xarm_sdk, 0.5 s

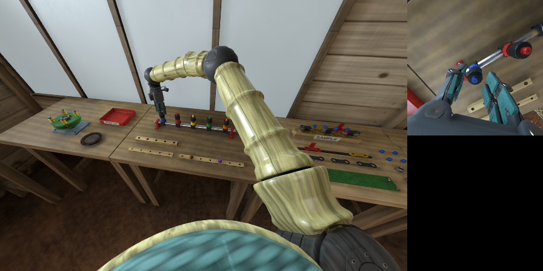R 981 -73 136, 0 0 -100, -99 -16 0, 44. Head -22 43. Camera 127 -32 666, 67 -28 -69, -38 -93 0
arm.set_servo_cartesian([980.7, -73.3, 135.6, -179.9, 0.2, -81.0])
arm.set_gripper_position(337)
head.move(-22.3, 43.3)

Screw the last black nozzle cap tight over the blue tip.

arm.set_servo_cartesian([950.2, -54.3, 211.2, -179.9, 0.2, -81.0])
